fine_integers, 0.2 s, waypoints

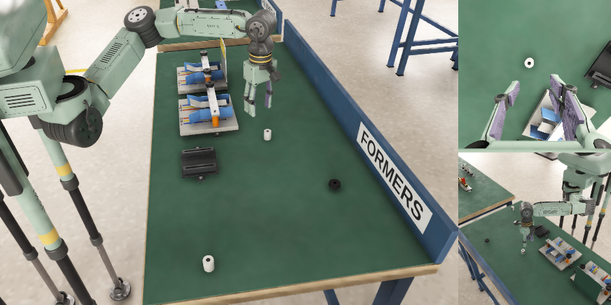R 748 65 114, -1 0 -100, -94 -34 1, 56. Base. Camera 478 -838 687, 14 77 -63, 98 -21 -4
74809,6516,11435,25714,-18015,-145,5587,0,0,0

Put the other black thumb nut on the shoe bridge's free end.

77596,377,10735,25544,-18231,-10,5588,-1,-22,-3
